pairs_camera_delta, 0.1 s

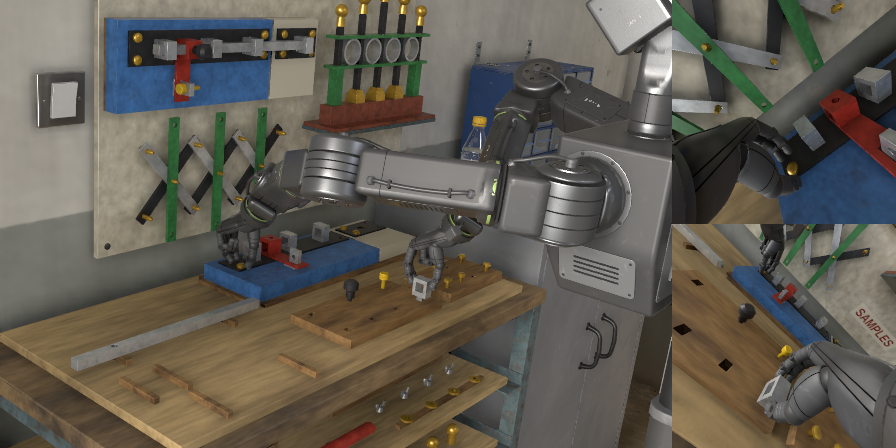R 159 104 1610, -9 95 30, -76 -26 59, 28, tips 13 17 104, 20 58 105, 5 57 106, -8 34 55, -18 33 50. L -177 67 1629, -6 92 39, 76 30 -58, 26, tips 12 -20 105, 20 -59 105, 5 -58 105, -8 -33 53, -18 -33 48. Base. Camera 636, 9 -95 -30

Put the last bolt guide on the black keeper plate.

R: position x=+1 y=-9 z=-4 grip=-17 thumb thumb_x=+1 thumb_y=+12 thumb_z=-2 index index_x=-1 index_y=-6 index_z=-1 middle middle_x=+0 middle_y=-3 middle_z=-1 ring ring_x=+0 ring_y=+0 ring_z=-3 little little_x=+0 little_y=+0 little_z=-2 | L: grip=+9 thumb thumb_x=+0 thumb_y=+6 thumb_z=+0 index index_x=+0 index_y=-6 index_z=+0 middle middle_x=+0 middle_y=-6 middle_z=+0 ring ring_x=+0 ring_y=+0 ring_z=+1 little little_x=+0 little_y=+0 little_z=+1 | base forward=+0 left=+0 turn_left=+0.0
